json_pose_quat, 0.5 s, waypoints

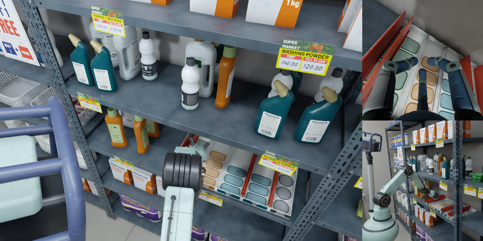R 707 172 98, 83 0 -56, 0 -100 0, 23, tips 0 -20 147, 16 10 146, -17 10 147. Base. Camera -85 -71 1071, 66 30 -69, 41 -91 0
{"arm": {"position": [0.707, 0.172, 0.098], "rotation": [0.001, 0.882, 0.001, 0.471], "gripper": 0.023, "thumb": [0.000, -0.020, 0.147], "index": [0.016, 0.010, 0.146], "middle": [-0.017, 0.010, 0.147]}, "base": [0.000, 0.000, 0.000]}

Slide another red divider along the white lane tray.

{"arm": {"position": [0.720, 0.249, 0.091], "rotation": [0.000, 0.882, 0.001, 0.471], "gripper": 0.024}}
